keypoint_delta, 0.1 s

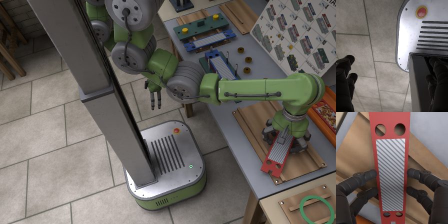R 255 772 434, 0 100 0, -84 0 53, 50, tips 18 -32 141, 18 34 143, -18 34 143, -18 -34 143. L -251 1076 952, -27 96 5, 28 12 -95, 126, tips 18 74 147, 18 -74 147, -18 -74 147, -18 74 147. Base. Camera 1601, -12 78 61, 99 15 0

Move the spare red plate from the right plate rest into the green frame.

R500503500503499498495499502t500498500i500500500m500500500r500501500 L500500500500500500501499500 B500500500
